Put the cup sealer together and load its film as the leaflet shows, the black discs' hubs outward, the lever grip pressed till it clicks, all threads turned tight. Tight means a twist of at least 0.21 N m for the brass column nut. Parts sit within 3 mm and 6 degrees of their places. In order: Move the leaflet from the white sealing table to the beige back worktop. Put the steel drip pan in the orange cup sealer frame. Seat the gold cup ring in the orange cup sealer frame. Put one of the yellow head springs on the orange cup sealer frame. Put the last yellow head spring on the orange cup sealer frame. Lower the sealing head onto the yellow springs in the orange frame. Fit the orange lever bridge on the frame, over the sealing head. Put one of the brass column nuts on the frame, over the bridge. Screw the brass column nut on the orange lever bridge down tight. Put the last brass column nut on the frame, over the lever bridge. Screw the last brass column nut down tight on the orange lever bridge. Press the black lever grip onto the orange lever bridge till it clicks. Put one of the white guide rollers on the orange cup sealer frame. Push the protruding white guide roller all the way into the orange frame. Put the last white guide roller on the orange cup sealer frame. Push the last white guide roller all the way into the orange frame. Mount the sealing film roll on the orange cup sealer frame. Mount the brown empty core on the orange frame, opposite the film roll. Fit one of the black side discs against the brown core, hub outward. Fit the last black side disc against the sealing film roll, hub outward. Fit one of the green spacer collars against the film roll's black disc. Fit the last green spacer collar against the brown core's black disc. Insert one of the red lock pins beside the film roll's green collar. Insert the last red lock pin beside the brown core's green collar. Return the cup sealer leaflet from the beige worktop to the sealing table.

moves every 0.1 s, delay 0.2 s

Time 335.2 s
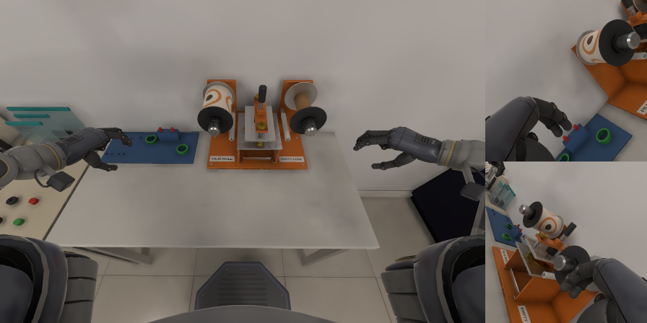C554 R591599328464588530432453556060t515509624i524584625m506584625r490540566l478539560e610607240 L416599328512594533468535412060t515491624i523416625m506416625r490460566l479461560e383538217 E500554

hold
hold
hold
hold
hold
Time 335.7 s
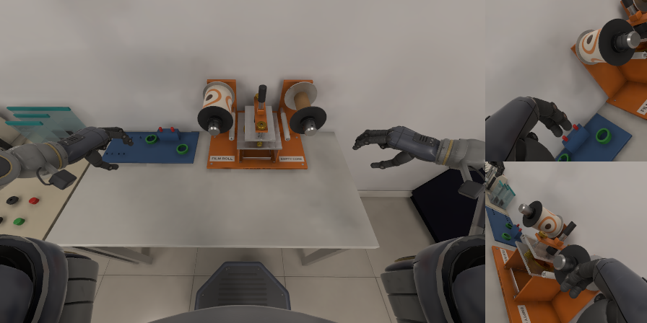C555 R591600328464588530432453557060t515509624i524584625m506584625r490540566l478539560e611607239 L416600328512594532468534412060t515491624i523416625m506416625r490460566l479461560e383538217 E500554

L503506509499503502500t500505500i500495500m500495500
L506513520498507503500
L510520530497510505500
L512525536497513507500t500501500
L513526540497514508500
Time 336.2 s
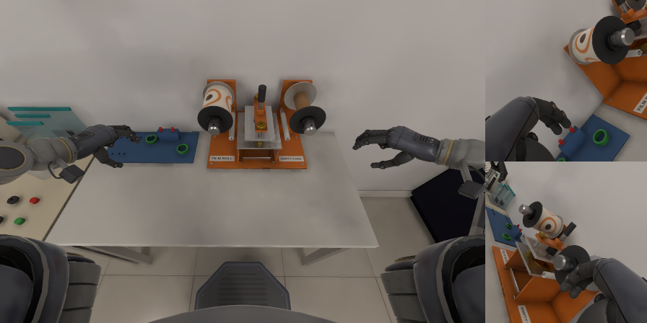C554 R591600328464588530432453557060t515509624i524584625m506584625r490540566l478539560e611607239 L419605336510595529459530414069t515496624i523411625m506411625r490460566l479461560e379539230 E500554

L514526540496514507500
L514527540496514507500e503525556
L514527540497514508500e509529556
L514526540497514508500e514525554
L514526540497514507500e521523554
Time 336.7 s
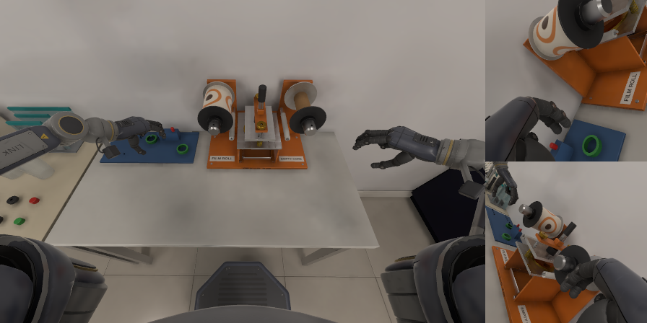C555 R591600328464588530432453557060t515509624i524584625m506584625r490540566l478539560e611607239 L426621358503598519433516427070t515496624i523411625m506411625r490460566l479461560e379552262 E500554

L514527540497514507500
L513529539497514507500
L511532531498511506500
L508536521499507505500
L503532511500504503500
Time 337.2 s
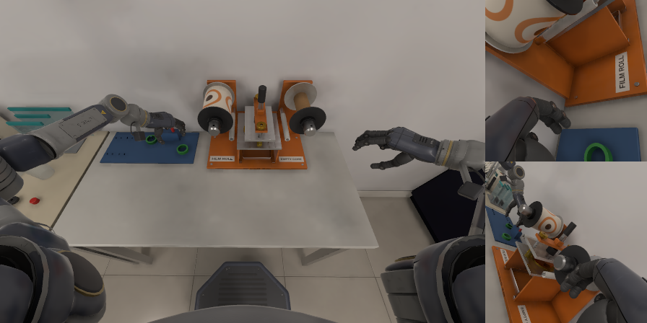C555 R591600328464588530432453557060t515509624i524584625m506584625r490540566l478539560e610607238 L433638379495599512415503447070t515496624i523411625m506411625r490460566l479461560e394566289 E500554

L500524503
L498512500
L499503499
hold
hold
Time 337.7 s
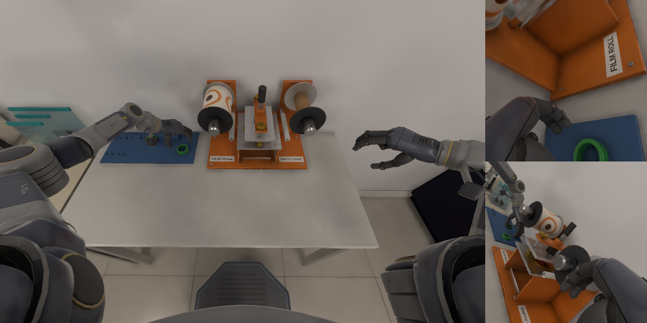C555 R591600328464588530432453557060t515509624i524584625m506584625r490540566l478539560e610607238 L433649382493599512413500450070t515496624i523411625m506411625r490460566l479461560e400573294 E500554

L499507500t500496500i500504500m500504500
L499515500t500495500i500505500m500505500
L500519499t500495500i500505500m500505500
L499518499t500496500i500505500m500505500
L499514499t500496500i500505500m500505500
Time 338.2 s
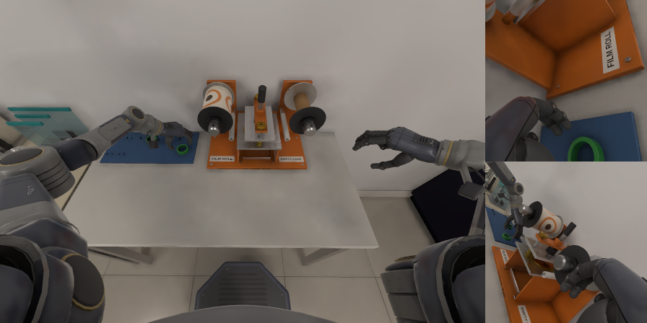C555 R591600328464588530432453557060t515509624i524584625m506584625r490540566l478539560e610607238 L433655382493599512413500450061t515491624i523416625m506416625r490460566l479461560e402576295 E500554

L500509500t500496500i500505500m500505500
Lt500496500i500505500m500505500
L500500499t500496500i500505500m500505500
Lt500496500i500505500m500505500
Lt500501500i500499500m500505500
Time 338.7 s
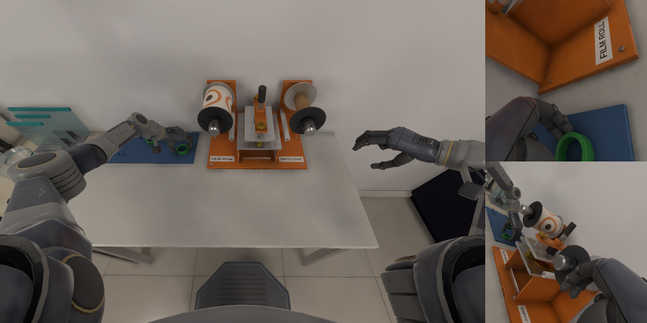C555 R591600328464588530432453557060t515509624i524584625m506584625r490540566l478539560e610607238 L433659383493599512413500450048t515486624i523423625m506423625r490460566l479461560e404579295 E500554

Lt500495500i500501500m500501500l500500499
Lt501488498i500505499m500503498r500500498l500500498
Lt501481497i499508499m500506498r500500497l501500497
Li499509498m500508497r500500497
L500497499t501482497i499510498m500510497r500500497l501499497
